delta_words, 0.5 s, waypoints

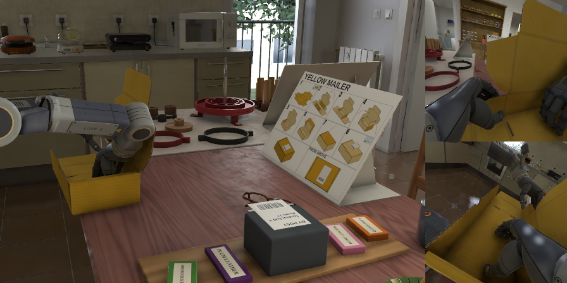R -272 451 1041, -20 98 -9, -48 -2 88, 72, tips 15 3 124, 21 90 126, 4 89 124, -12 91 121, -27 92 108. L -301 409 1244, 49 64 -60, -86 24 -45, 24, tips 15 -28 124, 22 -68 125, 4 -65 125, -12 -65 122, -27 -66 109. Base. Camera 1219, 0 30 96, 100 -1 0

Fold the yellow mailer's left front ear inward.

R left 3 down 7 near 4 tipnear 3 ccw 1 tipleft 3 open 3t500501500i500499500m500507503r500500500l500500500 L left 10 up 1 away 9 tipnear 5 cw 4 tipleft 10 open 12t500507500i499495500m500493500r500492500l500491500 B500500500
